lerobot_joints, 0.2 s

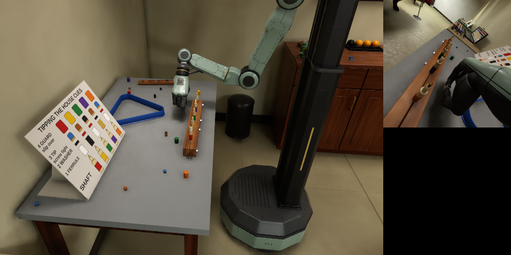R joints 6 12 98 41 -107 -80, 522 84 50, 1 3 -100, 5 100 3, 1, tips 23 40 128, 25 67 131, 8 54 76, -13 50 69. Torso joints 693. Base. Camera 345 1323 767, 9 -83 -55, -99 -11 1
{"j1.pos": 5.9, "j2.pos": 11.9, "j3.pos": 97.6, "j4.pos": 40.9, "j5.pos": -106.6, "j6.pos": -79.8, "grip.pos": 1, "thumb_x.pos": 22.5, "thumb_y.pos": 40.4, "thumb_z.pos": 128.5, "index_x.pos": 24.7, "index_y.pos": 67.1, "index_z.pos": 130.9, "middle_x.pos": 8.2, "middle_y.pos": 54.0, "middle_z.pos": 76.1, "ring_x.pos": -13.5, "ring_y.pos": 50.3, "ring_z.pos": 68.5, "t1.pos": 692.8, "forward.pos": 0.0, "left.pos": 0.0, "turn_left.pos": 0.0}

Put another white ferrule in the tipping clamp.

{"j1.pos": 4.5, "j2.pos": 10.8, "j3.pos": 106.5, "j4.pos": 41.6, "j5.pos": -108.1, "j6.pos": -68.7, "grip.pos": 0, "thumb_x.pos": 23.2, "thumb_y.pos": 45.4, "thumb_z.pos": 126.7, "index_x.pos": 25.5, "index_y.pos": 62.4, "index_z.pos": 129.1, "middle_x.pos": 8.2, "middle_y.pos": 53.5, "middle_z.pos": 76.7, "ring_x.pos": -13.5, "ring_y.pos": 52.2, "ring_z.pos": 67.8, "t1.pos": 692.8, "forward.pos": 0.0, "left.pos": 0.0, "turn_left.pos": 0.0}
